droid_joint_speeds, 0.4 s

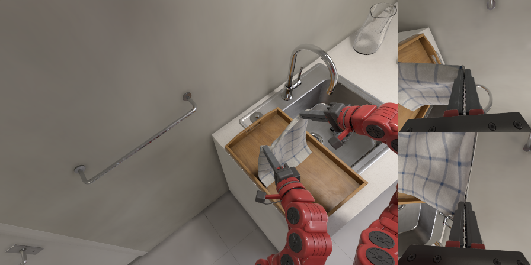R joints 40 19 25 27 92 -34 79, 588 -434 1219, 78 12 -62, 59 18 78, 2. L joints -70 12 21 30 -9 -34 -54, 574 -261 1209, 90 -31 -31, 29 -10 95, 3. Torso joints 752. Camera 339 -16 1924, 51 -14 -85, -56 -81 -20

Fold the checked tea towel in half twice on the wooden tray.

[-0.04, 0.00, -0.01, -0.01, -0.04, 0.01, -0.05, 1.00, 0.03, 0.01, -0.01, -0.02, 0.03, 0.01, -0.02, 1.00, 0.000]
